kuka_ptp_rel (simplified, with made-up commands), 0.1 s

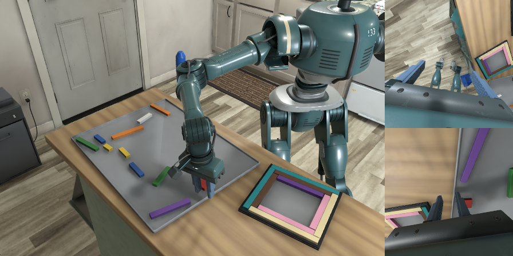R joints 55 73 -50 74 -95 94 41, 442 -528 924, -1 11 -99, -68 -73 -7, 30. L joints 125 17 -105 71 -57 97 -128, 497 79 1182, 0 0 -100, 0 -100 0, 110. Torso joints 396. Base. Camera 1068 -653 1602, -80 12 -59, 14 99 0

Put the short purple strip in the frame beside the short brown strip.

R: PTP_REL {A1 0.63, A2 -0.49, A3 -0.04, A4 -2.64, A5 -1.30, A6 0.04, A7 1.67}
